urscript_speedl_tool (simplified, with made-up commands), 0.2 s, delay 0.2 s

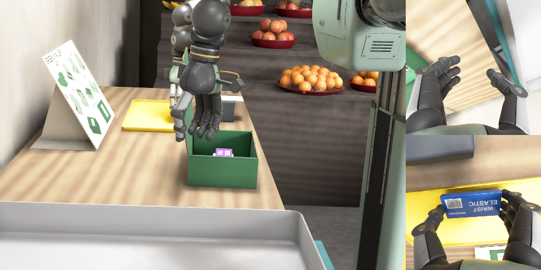R -61 479 2081, -1 100 0, -2 0 -100, 104, tips 0 -64 145, 23 57 147, 0 57 146, -23 57 147. L -10 329 1202, -13 99 -2, -58 -9 -81, 50, tips 0 35 145, 23 -33 146, 0 -33 147, -23 -33 146. Base. Camera 1309, 1 27 96, 100 -4 0

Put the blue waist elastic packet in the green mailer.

right: speedl(in_tool([-0.001, -0.002, -0.059, -0.06, -0.10, 0.00]), a=5)
right: rq_move(75)
right: set_thumb([0.000, 0.000, 0.000])
right: set_index([0.000, 0.000, 0.000])
right: set_middle([0.000, 0.000, 0.000])
right: set_ring([0.000, 0.000, 0.000])
left: speedl(in_tool([0.000, 0.000, 0.000, 0.00, 0.00, 0.00]), a=5)
left: rq_move(154)
left: set_thumb([0.000, 0.000, 0.000])
left: set_index([0.000, 0.000, 0.000])
left: set_middle([0.000, 0.000, 0.000])
left: set_ring([0.000, 0.000, 0.000])
set_base([0.000, 0.000, 0.00])
